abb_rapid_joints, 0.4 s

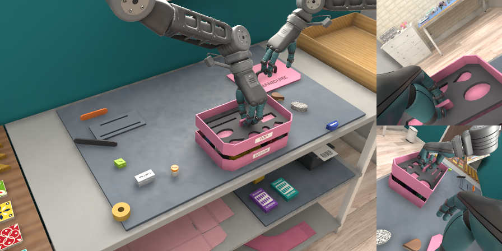R joints -24 28 -53 124 19 -57 -40, 99 22 887, 0 0 -100, -2 100 0, 73, tips 15 3 124, 24 91 126, 6 91 125, -10 40 66. L joints 14 66 -100 127 48 -66 -105, -32 251 858, -1 2 -100, 100 5 -1, 3, tips 14 -38 124, 23 -55 126, 6 -56 125, -10 -43 56. Torso joints 532. Base. Camera -688 843 1560, 66 -40 -64, -52 -86 0
T_ROB_R: MoveAbsJ [-24.3,28.5,-53.3,124.1,18.8,-57.2,-39.9], vmax, fine, tool0;
T_ROB_R: g_MoveTo 73.5;
T_ROB_R: Set_thumb [15.0,2.5,124.4];
T_ROB_R: Set_index [23.9,90.7,125.7];
T_ROB_R: Set_middle [6.0,91.3,125.3];
T_ROB_R: Set_ring [-9.8,40.2,65.9];
T_ROB_L: MoveAbsJ [14.4,65.6,-99.6,127.4,48.0,-66.2,-104.8], vmax, fine, tool0;
T_ROB_L: g_MoveTo 2.7;
T_ROB_L: Set_thumb [14.1,-37.6,123.9];
T_ROB_L: Set_index [23.2,-54.8,125.8];
T_ROB_L: Set_middle [5.8,-55.9,124.7];
T_ROB_L: Set_ring [-9.9,-43.0,55.8];
Set_torso [532.5];
Set_base [0.0,0.0,0.0];

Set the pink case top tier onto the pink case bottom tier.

T_ROB_R: g_MoveTo 73.4;
T_ROB_R: Set_thumb [15.0,2.8,124.4];
T_ROB_R: Set_index [23.9,90.9,125.7];
T_ROB_R: Set_middle [6.0,91.5,125.3];
T_ROB_R: Set_ring [-9.8,40.7,65.9];
T_ROB_L: MoveAbsJ [14.9,64.6,-99.6,126.6,49.1,-67.6,-106.0], vmax, fine, tool0;
T_ROB_L: g_MoveTo 0.0;
T_ROB_L: Set_thumb [16.4,-56.6,116.5];
T_ROB_L: Set_index [21.0,-43.5,121.2];
T_ROB_L: Set_middle [5.2,-47.6,120.4];
T_ROB_L: Set_ring [-9.9,-42.6,56.2];
Set_base [0.0,0.1,0.0];
